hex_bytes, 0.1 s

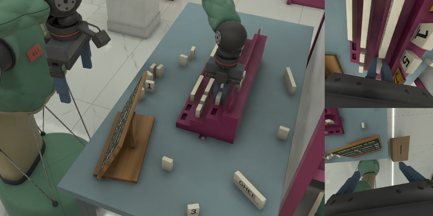R -188 516 609, 0 100 0, -24 0 -97, 110. L 184 775 833, -6 99 -13, 93 0 -37, 13. Base. Camera 877, 0 70 71, 100 0 0

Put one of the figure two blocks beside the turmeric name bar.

800800800800800800000800800800800800800C0E800800800
